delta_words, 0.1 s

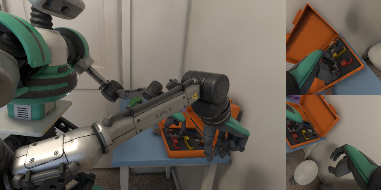R 192 264 337, 0 100 0, 86 0 51, 24, tips 15 27 124, 24 66 125, 7 66 125, -10 41 66, -22 39 60. L 141 363 584, -3 99 14, -99 -1 -10, 23, tips 15 -26 125, 24 -63 126, 6 -64 126, -10 -43 56, -22 -42 51. Base. Camera 1175, 1 31 95, 100 -3 0

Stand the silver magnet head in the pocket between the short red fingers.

R right 0t500500500m500500500r500500500l500500500 L up 2 tipaway 0 close 15t503481495i498509497m499509497r500501500l500500500 B500500500
